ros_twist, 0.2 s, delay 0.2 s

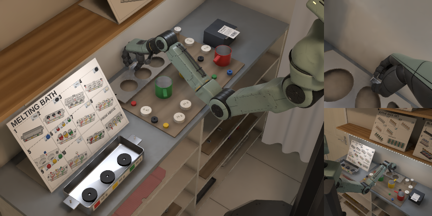R 674 -485 45, 17 -12 -98, 81 -55 21, 22, tips 20 35 149, 31 77 150, 8 77 150, -14 48 80. Base. Camera 479 1080 1422, 3 -69 -72, -100 -4 0

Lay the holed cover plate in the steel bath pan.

twist: {linear: {x: 0.000, y: 0.000, z: 0.000}, angular: {x: 0.00, y: 0.00, z: 0.00}}
gripper: {position: 0.012}
thumb: {thumb_x: 0.000, thumb_y: 0.020, thumb_z: 0.000}
index: {index_x: 0.000, index_y: -0.012, index_z: 0.000}
middle: {middle_x: 0.000, middle_y: -0.018, middle_z: 0.000}
ring: {ring_x: 0.000, ring_y: 0.000, ring_z: 0.000}
cmd_vel: {linear: {x: 0.000, y: 0.000}, angular: {z: 0.00}}
